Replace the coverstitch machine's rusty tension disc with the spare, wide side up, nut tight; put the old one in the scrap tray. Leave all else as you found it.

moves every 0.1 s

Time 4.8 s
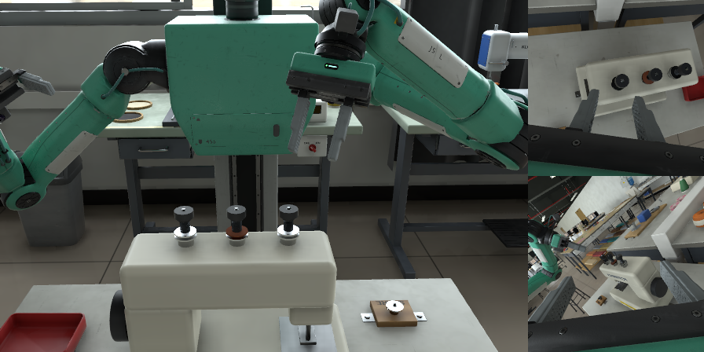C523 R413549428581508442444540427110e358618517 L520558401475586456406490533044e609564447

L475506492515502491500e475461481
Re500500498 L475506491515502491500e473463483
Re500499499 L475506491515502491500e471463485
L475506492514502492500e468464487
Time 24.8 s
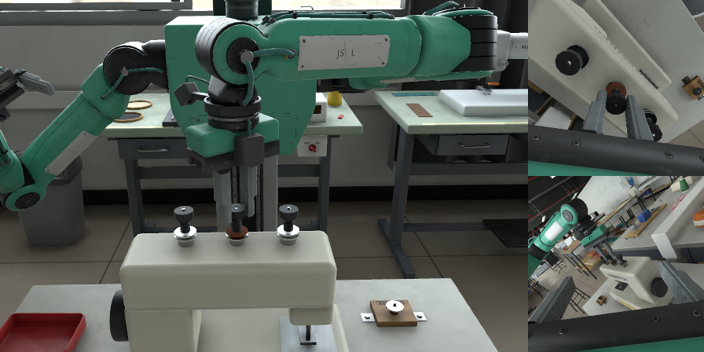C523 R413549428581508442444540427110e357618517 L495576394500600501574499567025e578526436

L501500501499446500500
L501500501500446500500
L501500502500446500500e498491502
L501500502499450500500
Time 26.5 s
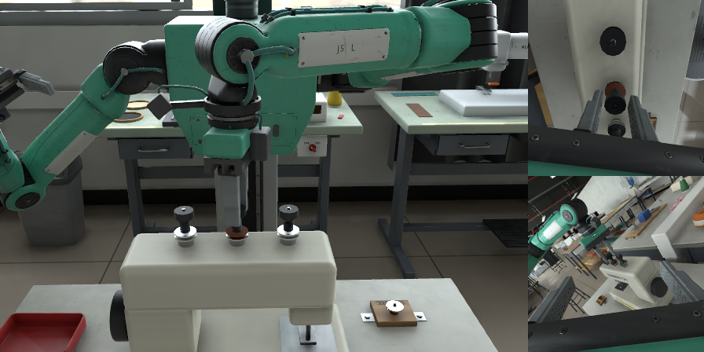C523 R413550428581508442444540427110e357618517 L495576394500600501528499596033e578523437

L501499501500554500500
L501499501500553500500
L501499501500553500500e499507498
L501500501500554500500
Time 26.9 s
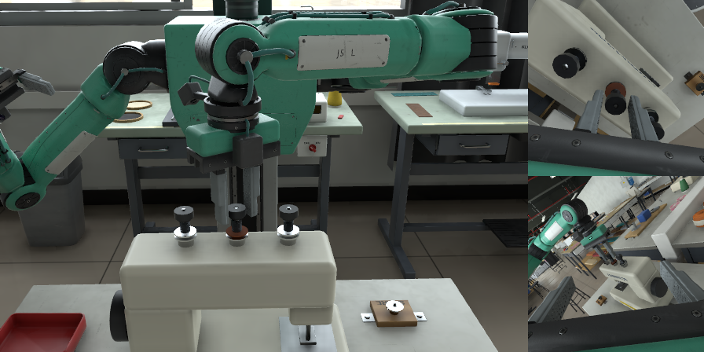C523 R413549428581508442444540427110e357618517 L495576394500600500590500545033e578526437

L501499501500554500500
L501499501500553500500e499507498
L501499501500554500500
L501499501500554500500
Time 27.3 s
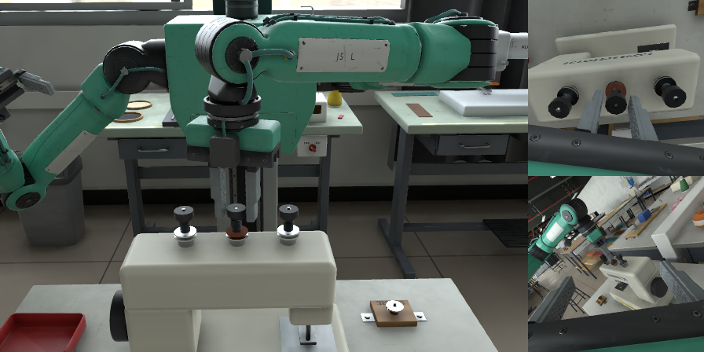C523 R413550428581508442444540427110e358618517 L495576394500600500593500464033e578529436

L501499501500553500500e497506498
L501499501500553500500
L501499502500554500500e497505498
L501500502500554500500
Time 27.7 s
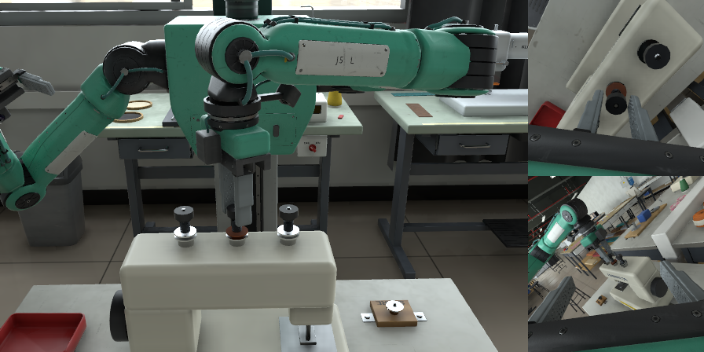C523 R413549428581508442444540427110e357618517 L495576394500600500538500407033e578532435

L501499501500554500500e499504499
L501499501500554500500
L501499501500554500500
L501500501500554500500e499506499
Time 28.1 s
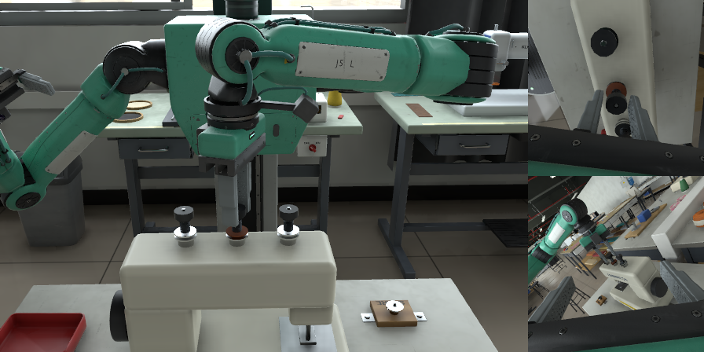C523 R413550428581508442444540427110e358618517 L495576394500600500458500409033e578534435

L501499501500554500500
L501498501499554500500e498502499
L501499501499554500500
L501499501500554500500
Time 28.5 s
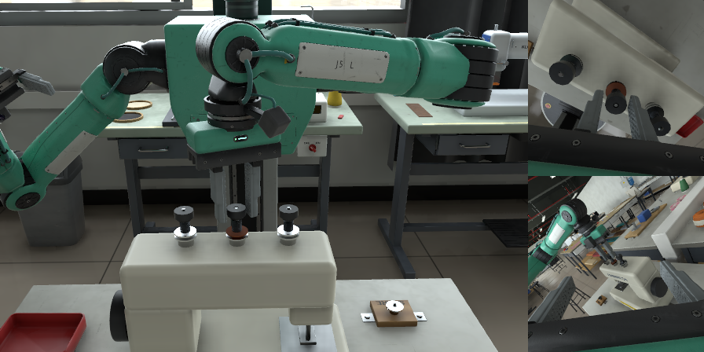C523 R413549428581508442444540427110e358618517 L496576394500600499405500470033e578536435

L501499501500553500500e498503499
L501499501500553500500
L501499502500554500500
L501500502500554500500e498503499
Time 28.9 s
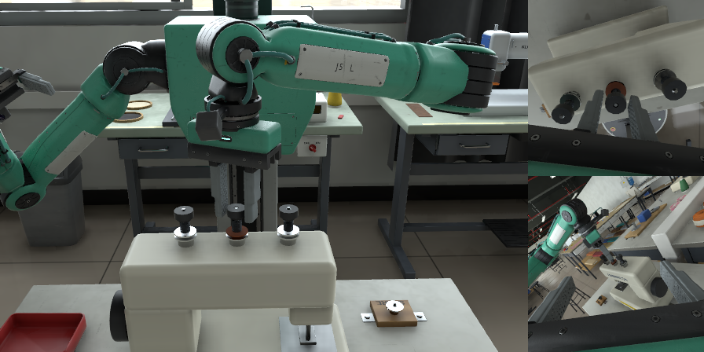C523 R413550428581508442444540427110e357618517 L495576394500600500413500549033e578538434

L501499501500550500500
L501498501500531500500
hold
hold
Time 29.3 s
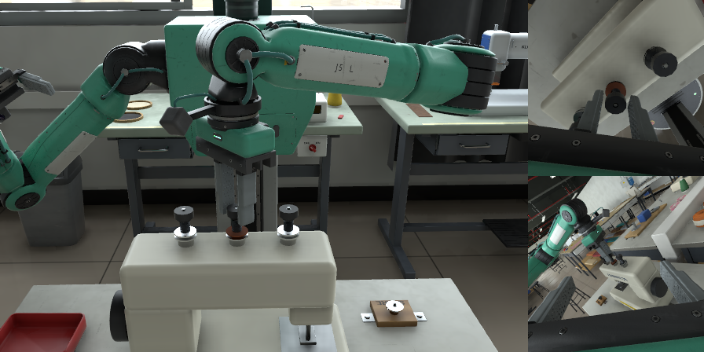C523 R413549428581508442444540427110e357618517 L495576394500600500437500578033e578538434

L501499501500500500479
hold
hold
hold
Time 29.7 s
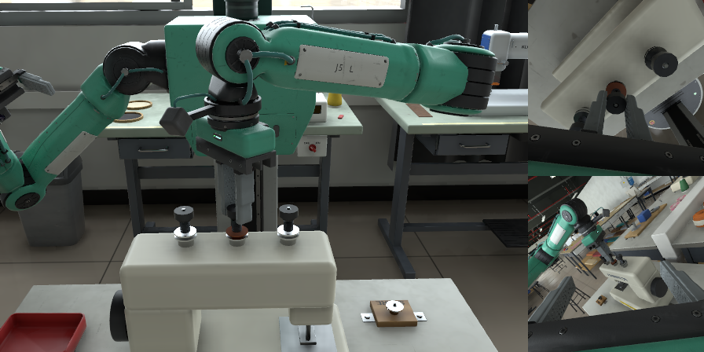C523 R413549428581508442444540427110e357618517 L495576394500600500437500578023e578538434

L501499501500496500500
L501499501500477501500
L501499501499457501500e500497500
L501499501500448500500
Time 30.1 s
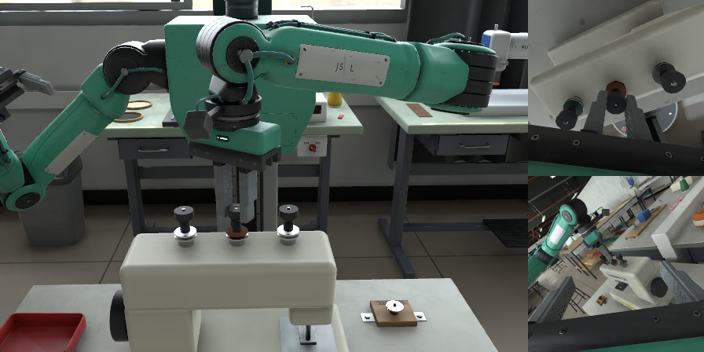C523 R413549428581508442444540427110e357618517 L495576394500600500410500543023e578538434

L501499501500446500500
L501499501499446500500e498495500
L501499501500447500500
L501499501500447500500
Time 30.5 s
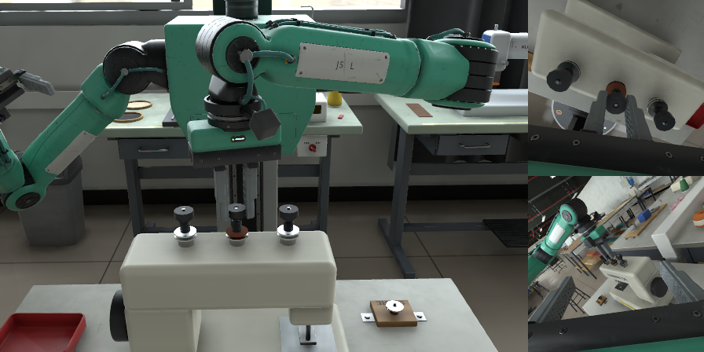C523 R413550428581508442444540427110e358618517 L495576394500600500407500463023e578536435

L501499501499446500500e498496500
L501499501500446500500
L501499501500446500500e498496500
L501499501499446500500
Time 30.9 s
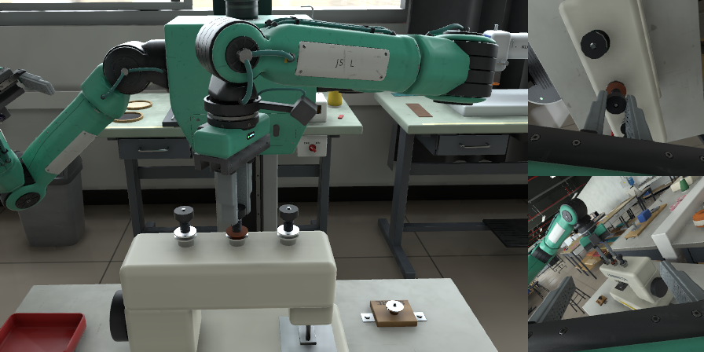C523 R413549428581508442444540427110e358618517 L495576394500600500464500407023e578534435

L501499501500446500500e499494501
L501499501500446500500
L501499501500446500500
L501499501500447500500e499495501
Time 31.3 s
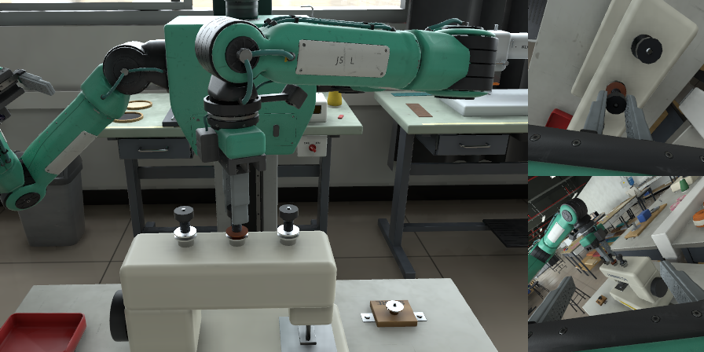C523 R413549428581508442444540427110e357618517 L495576394500600500544500410023e578532435

L501499502500447500500
L501499502500446500500
L501499502500446500500e499494501
L501499502500446500500
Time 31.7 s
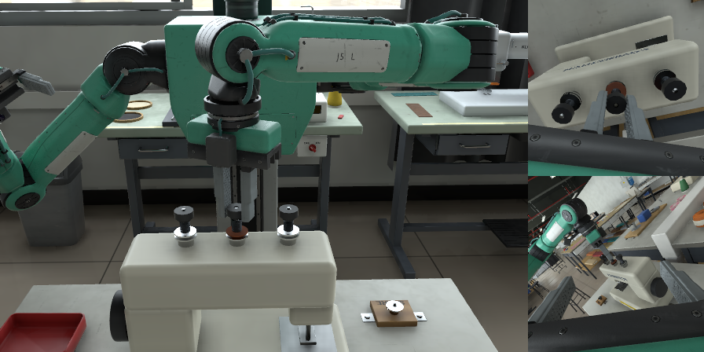C523 R413549428581508442444540427110e357618517 L495576394500600500596500470023e578530436

L501499502500446500500
L501499502500446500500e498493501
L501499502500446500500
L501499502500446500500
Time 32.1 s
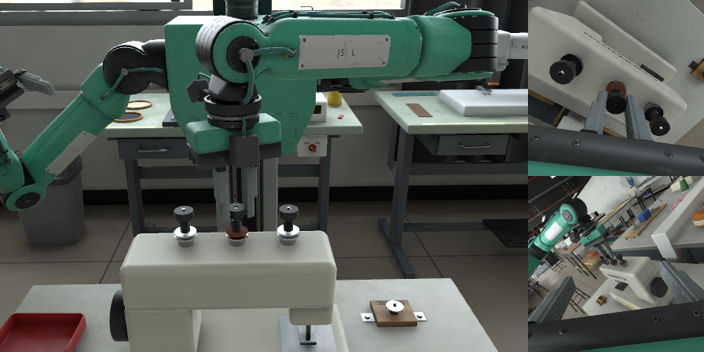C523 R413550428581508442444540427110e358618517 L495576394500600500586500550023e579527436

L501499502500446500500e498493501
L501499502500446500500
L501499502500446500500
L501499502500446500500e497492502
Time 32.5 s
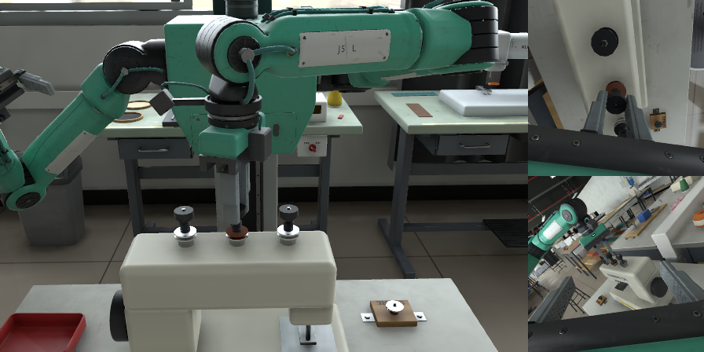C523 R413550428581508442444540427110e358618517 L495576394500600500522500598023e578524437

L501499502500450500500
L501499502500469500500
L501499502500490500500
hold
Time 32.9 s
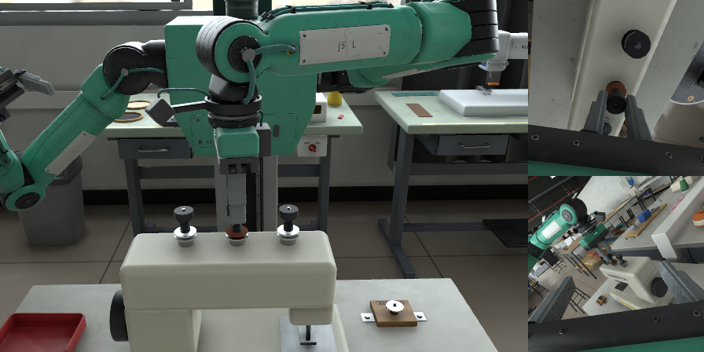C523 R413550428581508442444540427110e357618517 L495576394500600500484500599023e578521438

hold
L501499502500501500510
hold
hold
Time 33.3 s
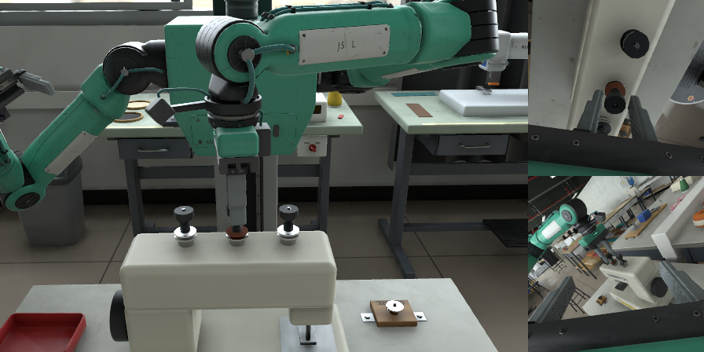C523 R413549428581508442444540427110e357618517 L495576394500600500484500599033e578521438

L501500500500500500500
L501500500500512500500
L501499501500533500500e499505498
L502499501500546500500
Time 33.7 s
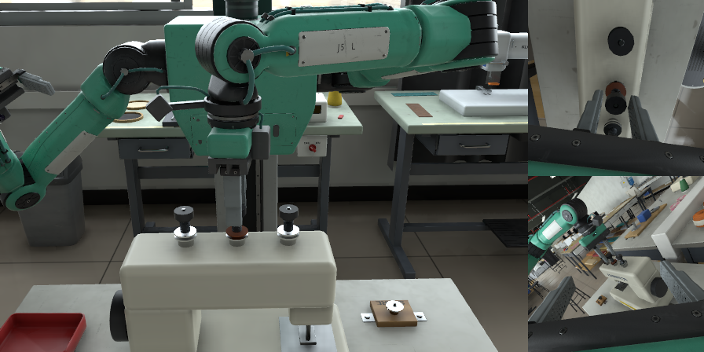C523 R413549428581508442444540427110e357618517 L495576394500600500517500599033e578522438

L501499502500550500500
L501499501500551500500e499508498
L501499501500552500500
L501499501500551500500
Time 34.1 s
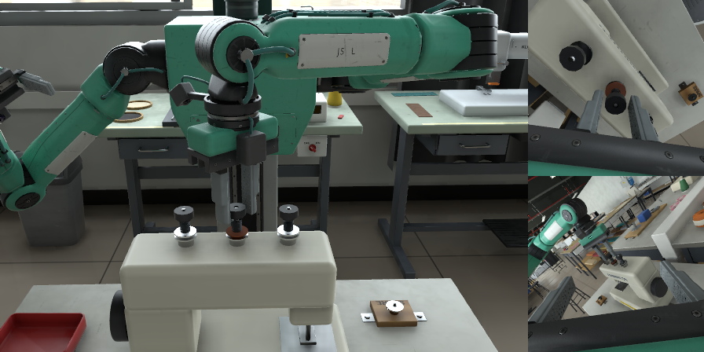C523 R413550428581508442444540427110e357618517 L495576394500600500582500558033e578526437

L501499501500551500500e499507498
L501499501500551500500
L501499502500552500500
L501500501500552500500e498506498
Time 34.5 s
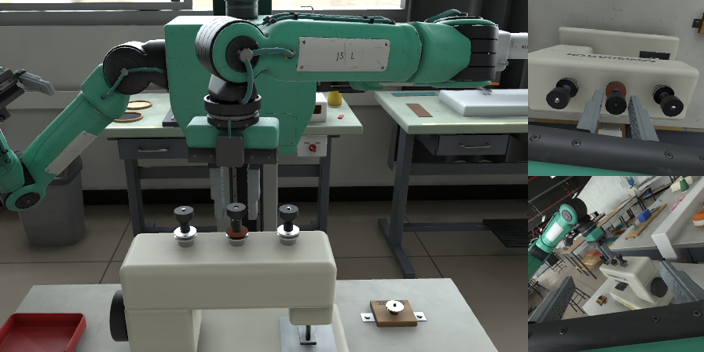C523 R413550428581508442444540427110e357618517 L495576394500600500599500483033e579529436

L501500501500551500500
L501499501500551500500
L501499501500551500500e497505498
L501499501500552500500
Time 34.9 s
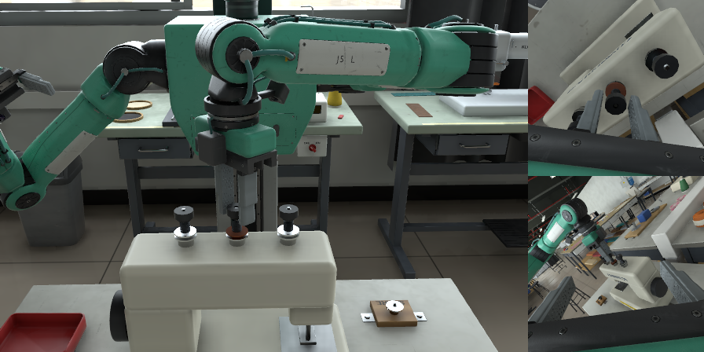C523 R413550428581508442444540427110e358618517 L495576394500600500558500419033e578531435

L501499501500551500500
L501500501500539500500e498503499
L501499501500518500500
L501499502499505500500
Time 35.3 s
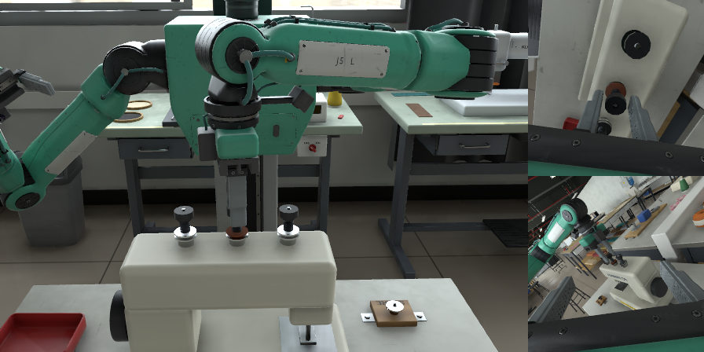C523 R413550428581508442444540427110e357618517 L495576394500600500516500401033e578532435

hold
L501499501500500500479
hold
hold
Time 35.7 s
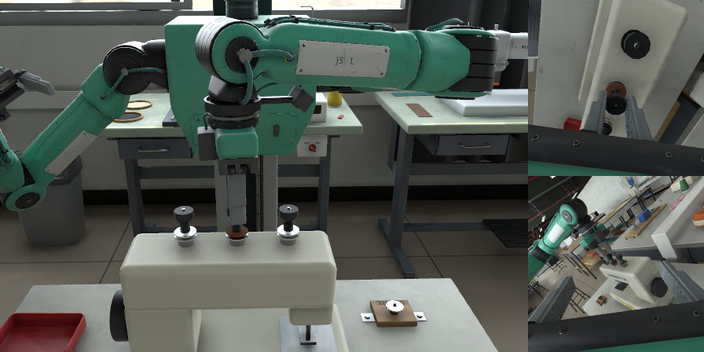C523 R413550428581508442444540427110e357618517 L496576394500600500515500401023e578532435

hold
L501499501500488500500
L501499501500467500500
L501498501500453500500
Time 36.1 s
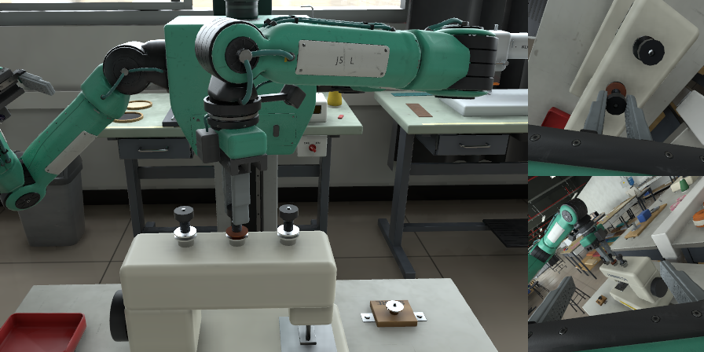C523 R413549428581508442444540427110e357618517 L496576394501600500546500411023e578532435

L501498501500449500500e499494501
L501498501500449500500
L501498501500448500500
L501498501500448500500e499495501
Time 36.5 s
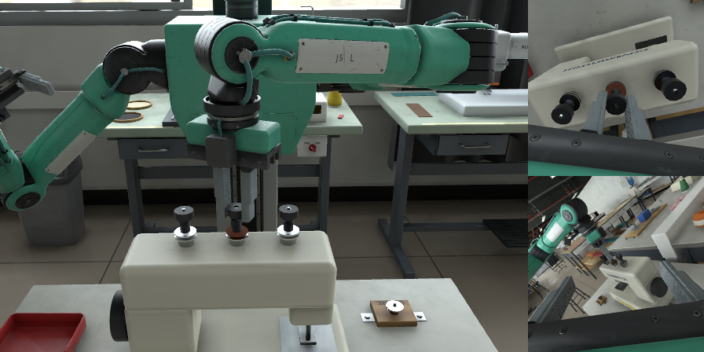C523 R413550428581508442444540427110e358618517 L495576394501600501596500470023e578530435

L501498501500449500500
L501497501500449500500e499492502
L501497501499448500500
L501497501499448500500
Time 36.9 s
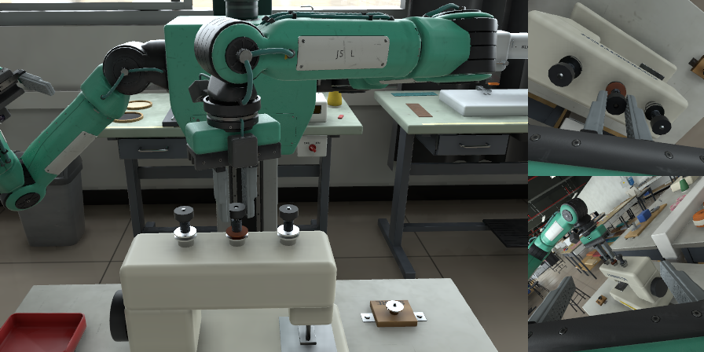C523 R413550428581508442444540427110e357618517 L495576394500600501589499546023e578527436

L501497501499449500500e499492502
L501497501499449500500
L501497501499448500500
L501497501499448500500e498490502
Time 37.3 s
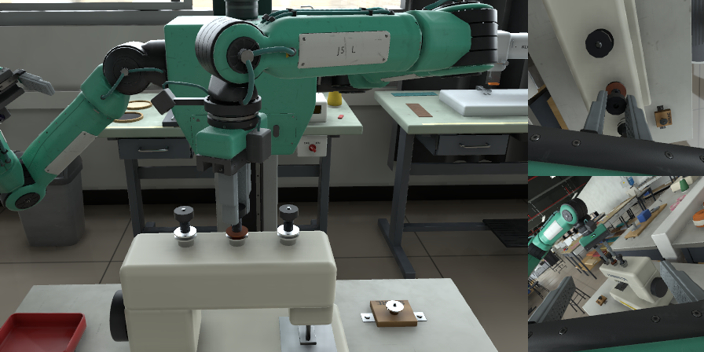C523 R413549428581508442444540427110e357618517 L495576394500600501530500595023e578524437

L501496501500449500500
L501496502500461500500
L501498502500481500500
L502498501
